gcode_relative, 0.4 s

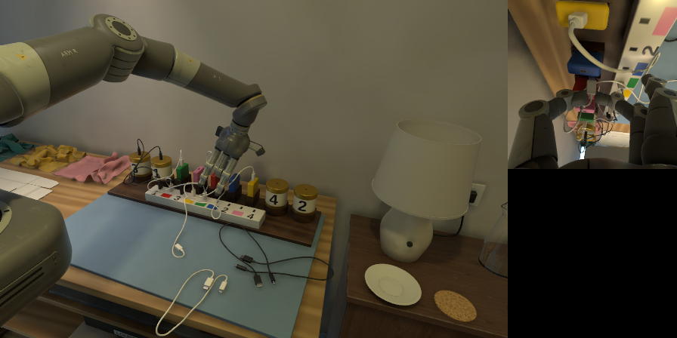R 783 -5 140, 8 35 -93, -100 -1 -9, 9, tips 0 -19 159, 30 94 177, 0 13 161, -30 94 176. Base. Camera -74 -423 627, 84 30 -45, 35 -93 4

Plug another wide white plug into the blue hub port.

G91 G1 X-0.2 Y-13.8 Z-1.0 A0.0 B0.0 C0.0 S0.0
M100 (thumb) 0.0 -1.0 0.0
M100 (middle) 0.0 2.0 0.0
